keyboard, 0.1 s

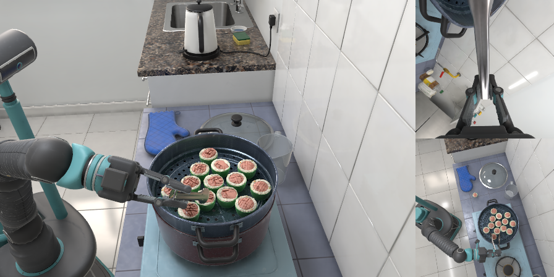R -59 432 399, 96 24 -16, 29 -70 66, 13. Camera 852, -2 61 79, 100 3 0

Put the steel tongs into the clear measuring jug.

> d9 r10 w20 k1 l1 x13
